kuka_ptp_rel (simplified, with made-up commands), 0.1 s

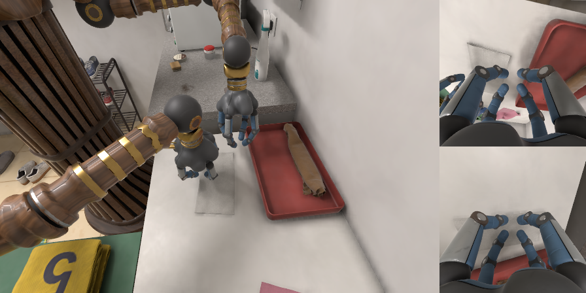R joints 44 78 -91 111 86 -84 4, 614 -91 874, -6 21 -98, 47 87 15, 34, tips 0 -27 179, 26 0 179, 0 26 179, -27 0 179. L joints 36 94 -100 103 92 -63 -34, 701 39 907, 10 -27 -96, 19 95 -25, 34, tips 0 27 179, 26 0 179, 0 -27 179, -26 0 179. Torso joints 255. Base. Camera 834 -444 1419, -26 62 -74, 94 33 -5

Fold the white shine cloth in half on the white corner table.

R: PTP_REL {A1 0.01, A2 -0.07, A3 -0.07, A4 0.09, A5 -0.10, A6 0.04, A7 0.09}
L: PTP_REL {A1 -0.23, A2 -0.07, A3 0.25, A4 -0.55, A5 0.66, A6 -0.86, A7 -3.16}
